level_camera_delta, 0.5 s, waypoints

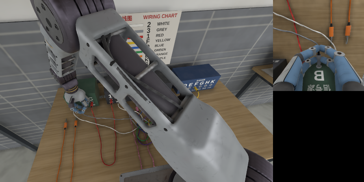R -310 585 411, 2 100 -4, -98 1 -20, 0, tips 19 -2 147, 18 7 147, -18 12 145, -18 -11 144. Base. Head -10 47. Camera 637, 0 73 69, 100 0 0

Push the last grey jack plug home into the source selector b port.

R496499515504500501500t500531478i500456466m500462474r500537474 B500500500
